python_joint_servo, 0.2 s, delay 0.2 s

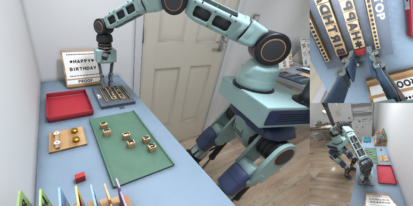R joints 23 65 -17 54 17 63 -146, 600 -337 42, 0 0 -100, 96 30 0, 23. Torso joints 359. Base. Camera 546 547 427, -21 -85 -48, -98 19 9
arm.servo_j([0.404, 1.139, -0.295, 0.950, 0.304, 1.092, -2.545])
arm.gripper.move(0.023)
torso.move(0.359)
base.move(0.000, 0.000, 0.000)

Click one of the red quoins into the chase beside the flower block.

arm.servo_j([0.407, 1.163, -0.291, 0.936, 0.303, 1.083, -2.542])
arm.gripper.move(0.013)
